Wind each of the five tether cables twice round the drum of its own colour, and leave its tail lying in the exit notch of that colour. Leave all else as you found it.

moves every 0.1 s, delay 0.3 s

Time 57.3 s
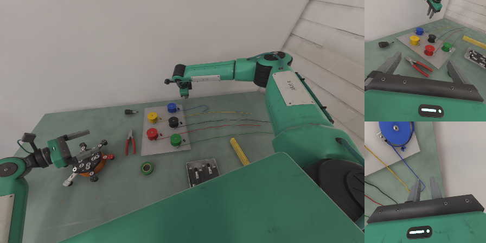C550 R510631413519590539507459591022e583556351 L409616319569531566569500428110e385639199 E480550

R475503496511552516500
R478504496512553516500
R481505496513553515500
R485507495513552514500
R488508495514552514500
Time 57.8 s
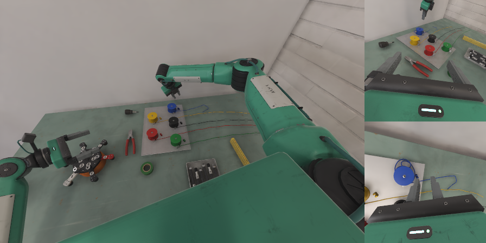C550 R494632411528590533590464523025e561564354 L409616318569531566569500428110e386640199 E480550

R492510495515552514500
R497511495515552513503
R500509496512541510500
R501504497506520504500
hold
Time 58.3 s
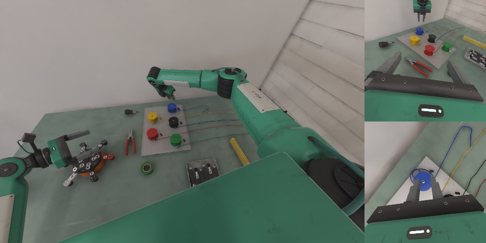C550 R488637409533591527578490438026e553570353 L409616318569531566569500428110e386639199 E480550

R501499499500500500500
hold
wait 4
R502499499
hold
hold
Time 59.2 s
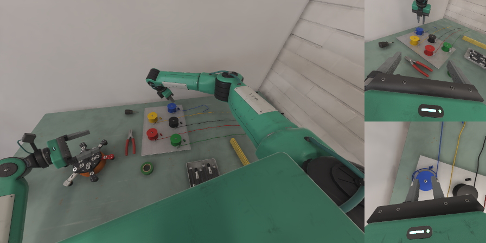C550 R488638408535590525558500418028e550574352 L409616318569531566569499428110e386639199 E480550

hold
R526488504501506499491
R552480508502511497500
R566484511503511496500e542487503
R567497511502510496500
R563511510502511496500
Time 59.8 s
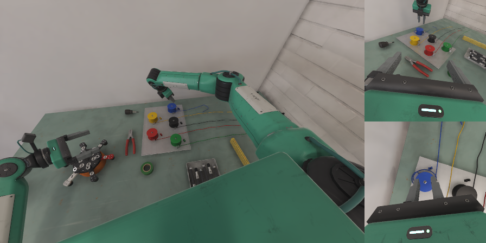C550 R492637409536590524555500417019e554573353 L409617318569531566569499428110e386639199 E480550

R555520509501511496500
R534515505501507497500
R512505501
hold
hold
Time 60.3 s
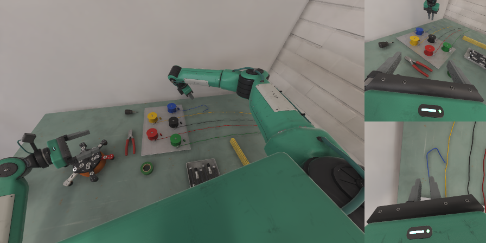C550 R524638415547586519537500407019e574571352 L409616319569531566569500428110e385640199 E480550

hold
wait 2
R500499499
hold
R500499499500501500500
hold
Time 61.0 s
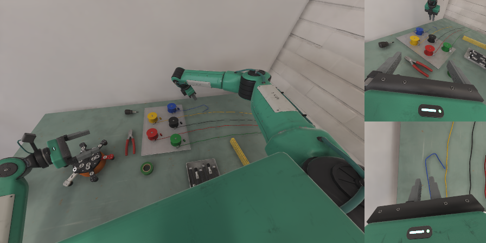C550 R527639415548586518535500406019e575572352 L409616318569531566569500428110e385640198 E480550

R504501500500500501500
R518508504498500506500
R531516509496500511500
R533526509493500519500
R526533507491500523500
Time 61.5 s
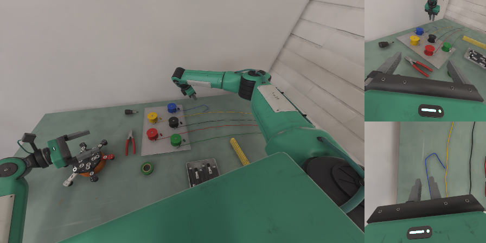C550 R528640415547586518535500406019e575572352 L409616318569531566569499428110e386640199 E480550

R517535504494500516500
R509533502498500507500
R503526500
R501518499
R500509499
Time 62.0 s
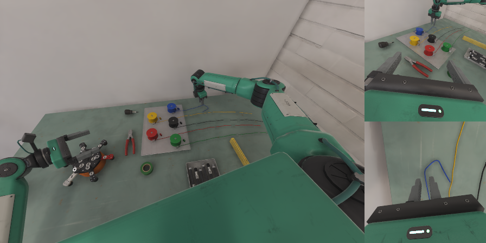C550 R541656419521598507535500406019e589579348 L409616318569531566569500428110e385640199 E480550

R500502499500500500480
hold
hold
hold
hold
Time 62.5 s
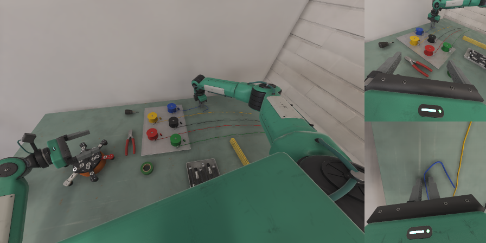C550 R542662420520598507534500406006e589583347 L409616319569531566569500428110e385640199 E480550

hold
R515491501
R529481503
R536482505
R533492504
R520499502
R507500500
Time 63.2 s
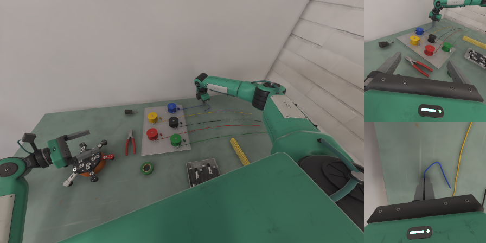C550 R548659420520598507535500406001e593581346 L409616318569531566569499428110e386640198 E480550

hold
hold
hold
hold
R510499501
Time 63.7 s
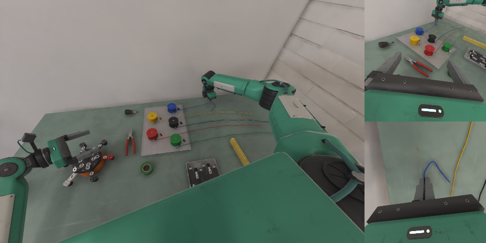C550 R557657422520598507534500406001e598580344 L409616319569531566569500428110e385640199 E480550

R519499502
R524499503
R522499502
R514499501
hold
hold
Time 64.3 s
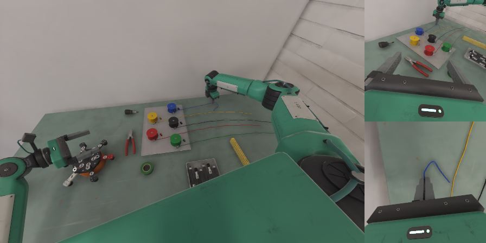C550 R563657423520598507534500406001e601580343 L409616319569531566569500428110e385640199 E480550

hold
hold
R514498502
R526498504
R521499502
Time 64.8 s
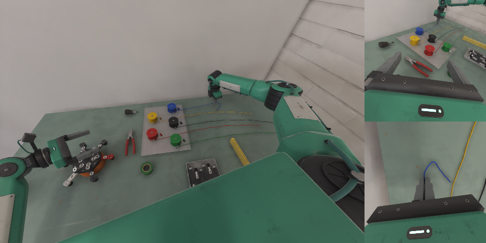C550 R567657423520598507534500406001e603580342 L409616319569531566569500428110e385640199 E480550

R508499500
hold
hold
hold
hold
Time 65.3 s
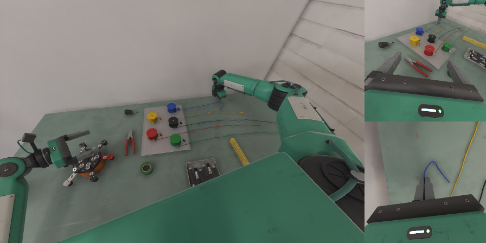C550 R574657425520598507534500406001e605579341 L409616319569531566569500428110e385640199 E480550

R512499501
R523499502
R518499501
hold
hold
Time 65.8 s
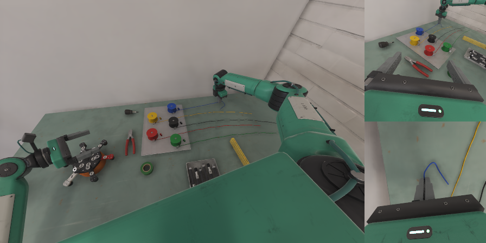C550 R577657425520598507534499406001e606579341 L409616319569531566569500428110e385640199 E480550

R501499499
R503499499
R510499500
R516499500
R513499499
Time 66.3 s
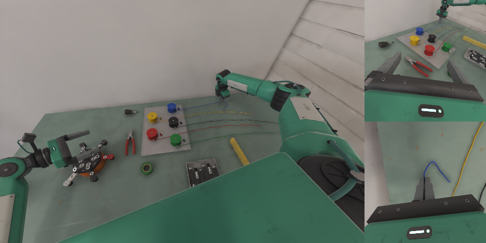C550 R580657425520598507534500406001e608579340 L409616319569531566569500428110e385640199 E480550

R505499499
hold
hold
R506499500
R511499500
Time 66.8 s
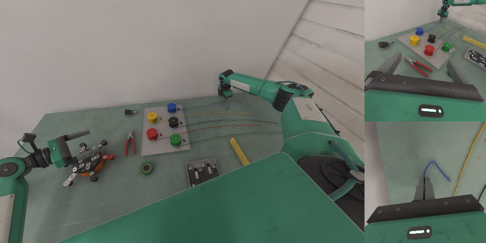C550 R584657426520598507534500406001e610579339 L409616319569531566569500428110e385640199 E480550

R510499500
hold
hold
hold
R502481500501499499500
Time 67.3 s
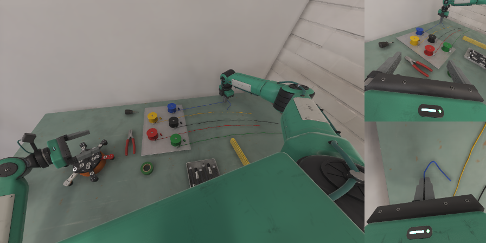C550 R587657426519598507535500406001e610579339 L409616319569531566569500428110e385640199 E480550

R498461500502499498500e506481500
R486449502503497497500
R474446504504495496500
R465444505506493495500
R463443504508492494500
R466442502510490495500
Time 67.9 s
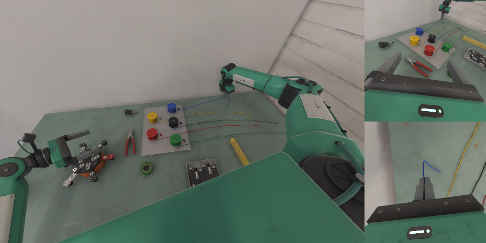C550 R584644427521597510537501407001e612573339 L409616319569531566569500428110e385640199 E480550

R470440502512489497500
R471439502514488500500
R469440503515486502500e503480498 Le500500503
R464443506515483503500
R463449509513482504500
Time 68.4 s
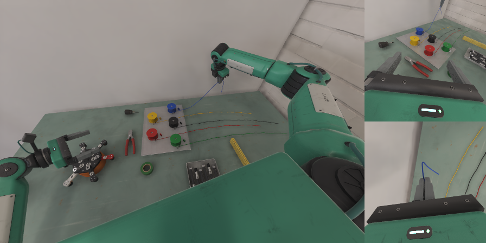C550 R564611429525591532554514417001e611560340 L409617319569531566569500428110e385640198 E480550

R476469506508488503500
R491488502
hold
R501500499
hold
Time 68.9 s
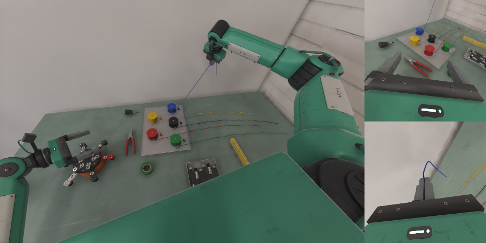C550 R549587433510583555571532438001e612555340 L409617319569531566569500428110e386640199 E480550

hold
hold
R500500498
hold
hold
hold
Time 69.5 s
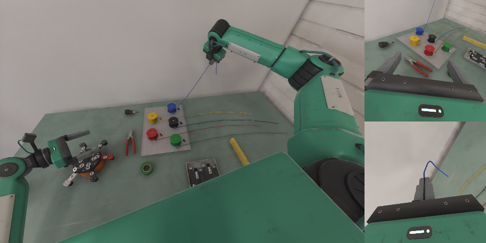C550 R549587433510583555571533438001e611555340 L409617319569531566569500428110e385640199 E480550

hold
R476487508504480494500
R451476516507461488500
R439471515509454484500
R437473508509454482500e472487512
R436476499508456479500e468485512
R435483491508458476500e464486512
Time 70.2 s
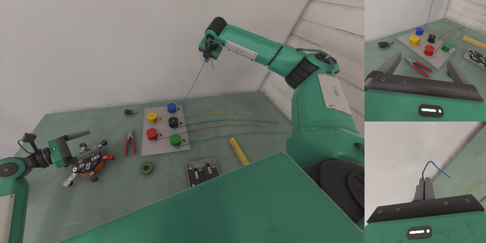C550 R538583436501580560588528462001e607553343 L409616319569531566569500428110e385640199 E480550

R434494486509458474500e462491512
R436504484509458474500e463494510
R440516485510459474500e464499509
R445527487511460474500e465505508
R450538490512460474500e466509507
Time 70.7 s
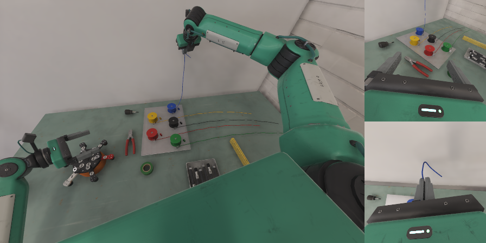C550 R504574436481575563590488541001e590547349 L409617319569531566569500428110e386640199 E480550

R455545491513461474500
R459550489514461474500
R462552486515461474500
R465551478515461475500
R467548469514461475500
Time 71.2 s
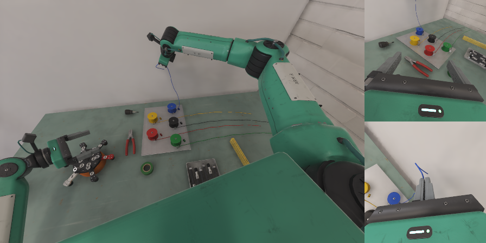C550 R475590430472574561523444580001e573549353 L409617319569531566569499428110e386640199 E480550

R472544459514461474500
R478540451514461475500e484501500
R487533443513462476500e490495500
R497527439511464477500e498489499
R511522438511466478500e504485499
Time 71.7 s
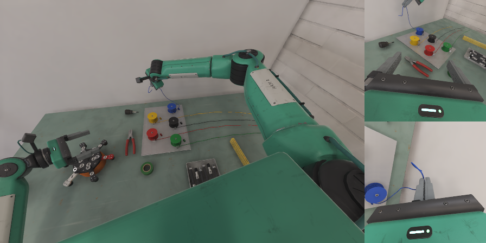C550 R456617417465574557441435548001e560555354 L409617318569531566569499428110e386640198 E480550

R524518439511467478500
R539509446510469478500
R551504454508472479500
R560499467506480482500e534471493
R565496478504489486500e545483492
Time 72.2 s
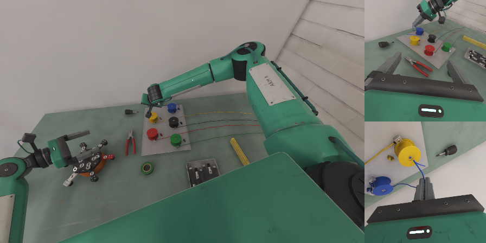C550 R456632385461578550408466482001e561549353 L409617318569531566569500428110e386640199 E480550

R569495490500499490500e556498490
R570495502498507494500e565511487
R569496515498512497500e562513483
R566497526499515499500e553508481
R558498538501516501500e547514481
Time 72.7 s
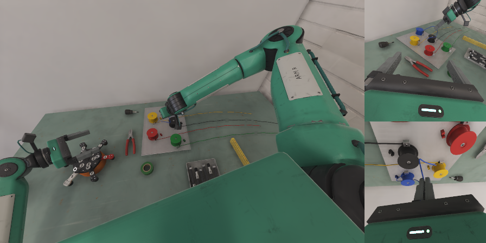C550 R486632369470584546413496451001e583539350 L409616319569531566569500428110e386640199 E480550

R548497547502516502500e536517484
R536495555500518504500
R524492560498520506500
R520505556496520507500
R521522547494518506500
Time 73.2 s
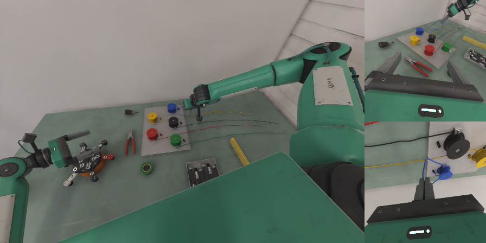C550 R518631385483584551403496474001e611547340 L409617319569531566569500428110e385640199 E480550

R523540530494514504500
R521551515495510502500e488521508
R516552506496506501500
R509542504498503500500
R504524501
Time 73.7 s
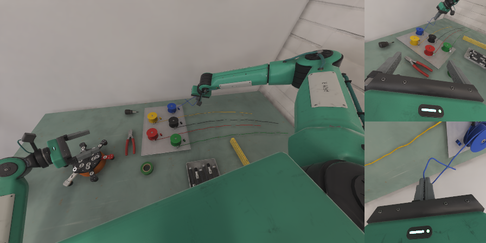C550 R531639411491587548401486508001e610553341 L409616319569531566569500428110e385640199 E480550

R501507499
hold
hold
hold
hold
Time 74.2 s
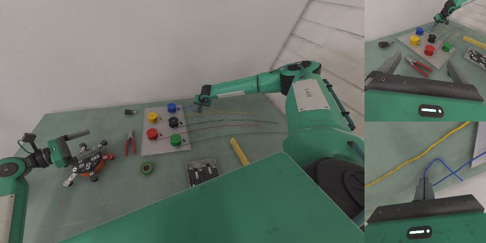C550 R536657413494589545402486514001e606560343 L409616319569531566569500428110e386640199 E480550

R500498500
R500498500
hold
hold
R500499499500500500515
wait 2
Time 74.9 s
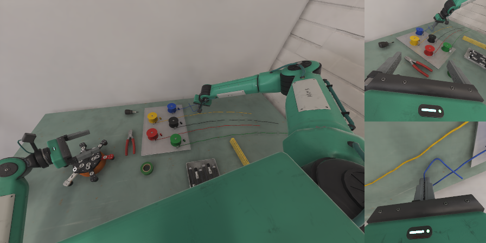C550 R536657414493589545402486514001e606560344 L409616319569531566569500428110e385640199 E480550

hold
R499495499500502501500
R495478499500511504500
R489460498499522508500
R482458497499535512503e491487504
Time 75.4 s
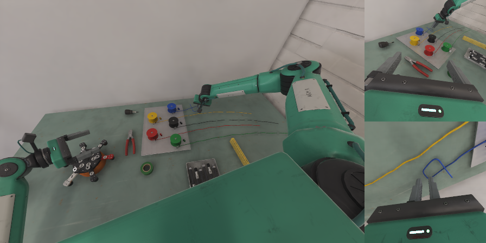C550 R536657414493589545402486514016e606560344 L409616319569531566569500428110e385640199 E480550

R478466498499545516500e481494509
R473474498499550517500e475499511
R471478498500551518500e471502512
R468482498502551518500e465503513
R468484497503552517500
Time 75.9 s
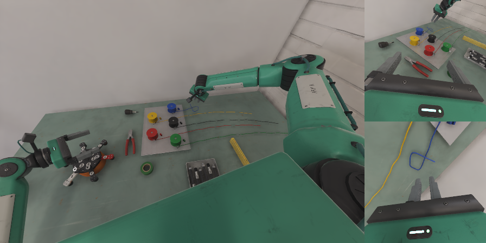C550 R529641413500589545424470558019e603556345 L409617319569531566569500428110e385640199 E480550

R467487497504551517503
R467490497506551517500
R467494497507551517500
R468497497507551516500
R471499496508551516500e458510505
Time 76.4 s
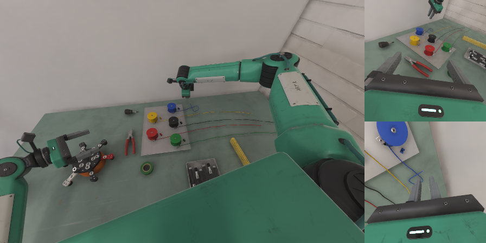C550 R512631413513590542514456589022e586557351 L409616319569531566569500428110e385639199 E480550

R473501495509551515503
R476503495510551515500
R479507495510551514500
R483509495511552514500
R487511495512552513500
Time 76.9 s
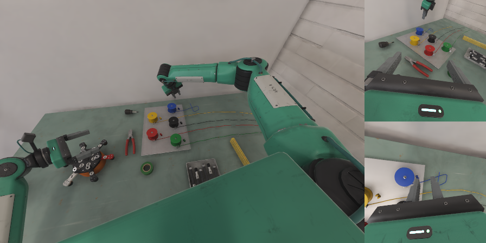C550 R495630411524590536589464529025e566562354 L409616318569531566569500428110e386640199 E480550

R492512495513551512500
R496513495512547511503
R500508497508530507500
R502502498503511502500
hold
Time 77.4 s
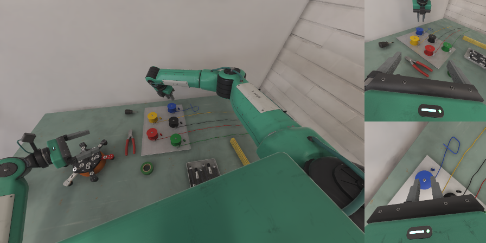C550 R486636409533590527577491437025e551571353 L409616318569531566569499428110e386640199 E480550

R501499499
hold
hold
hold
hold
hold
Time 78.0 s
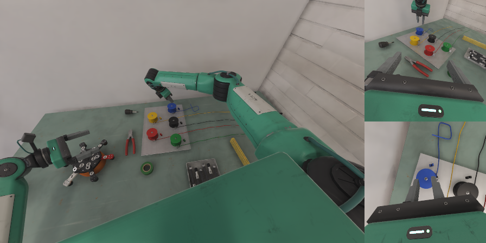C550 R486638408535591524558500418028e549574352 L409616318569531566569499428110e386640199 E480550

R502499499
hold
R502499499
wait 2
R521506498499503503489
R540513497496507507500
R546523497493512513500
R538529496491516516500
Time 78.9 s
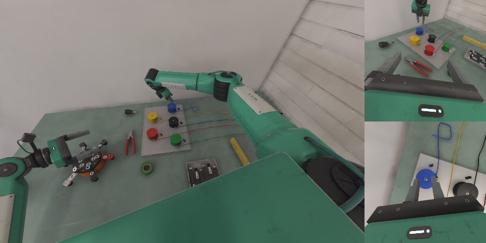C550 R486638408535591524558500419028e549574352 L409616318569531566569500428110e386640199 E480550

R525534497493512512500
R514534498497506506500
R506528498499502502500
R503520499
R501510499
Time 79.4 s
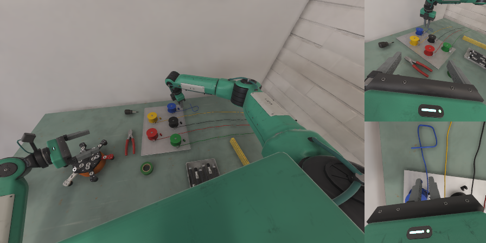C550 R504651406519598509541500409017e570582351 L409616318569531566569500428110e385640199 E480550

R501502499500500500483
hold
hold
hold
hold
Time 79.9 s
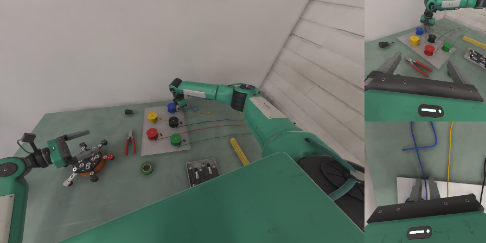C550 R506661406517598507539500408014e571587350 L409616318569531566569500428110e386640199 E480550

hold
hold
hold
R500499499
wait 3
R501492499
R500485500500499500500
R498485506500492500500
R496489512500485500500
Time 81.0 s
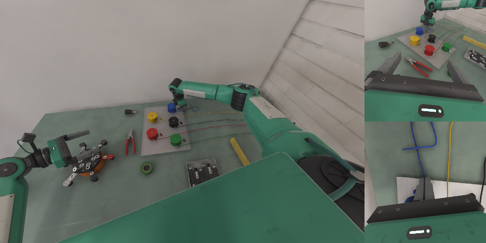C550 R506661406517598507539500408001e571586350 L409616318569531566569500428110e386640199 E480550

R494495516501481498500
R493500516503482496500
R496505511505489495500
R500508504506496494500
R502509500506499493500
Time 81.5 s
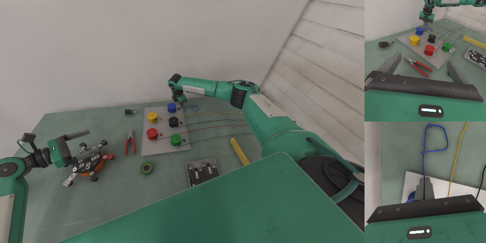C550 R504655411517598511555500417001e569583351 L409616319569531566569500428110e386640199 E480550

R502507499506500493500
R499504501
R498501502501500499527
hold
hold
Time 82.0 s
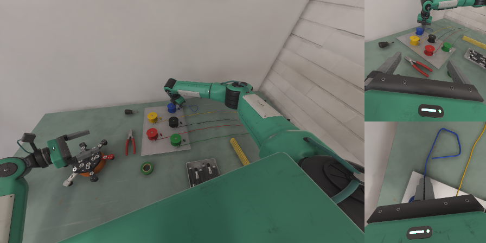C550 R503659414527594522564500423001e563584351 L409616318569531566569500428110e386640199 E480550

hold
hold
hold
R501498499500500501500
R500491496497500505500
